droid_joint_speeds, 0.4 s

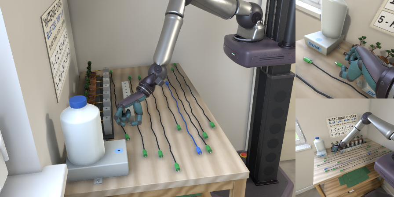R joints -11 70 29 77 27 -20 -26, 658 376 898, 13 41 -90, 97 15 21, 11, tips 18 28 106, 18 65 108, 6 44 74, -10 40 66, -22 39 59. Torso joints 772. Base. Camera 682 1354 1493, -9 -89 -44, -99 13 -5

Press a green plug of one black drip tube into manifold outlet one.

[-0.29, 0.12, -0.37, -0.34, 0.45, 0.35, -0.06, 0.95, 0.000, 0.013, 0.000, 0.003, -0.013, 0.000, 0.000, 0.000, 0.000, 0.000, 0.000, 0.000, 0.000, 0.000, 0.000, 0.000, 0.000, 0.000, 0.000]
